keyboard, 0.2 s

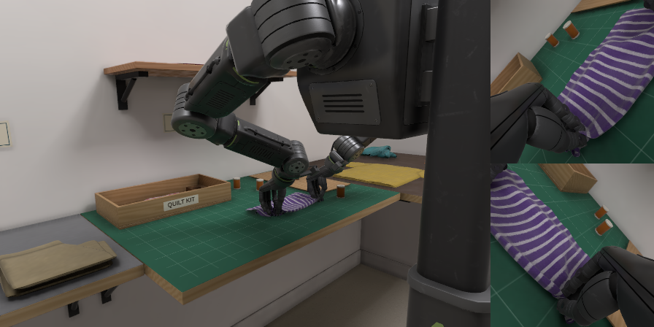R 226 324 1059, -2 100 1, -82 -2 57, 0, tips 14 27 104, 17 38 104, 4 39 104, -11 38 102, -23 40 91. L 82 322 936, -2 100 2, 49 2 -87, 0, tips 12 -29 106, 18 -40 105, 3 -40 106, -11 -38 102, -23 -40 92. Base. Camera 336, 0 19 98, 100 2 0

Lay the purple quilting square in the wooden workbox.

R> r1 thumb 0 3 -2 index 0 -2 -1 middle 0 -1 -1 L> thumb 2 -13 -7 index -1 8 -3 middle 1 4 -3
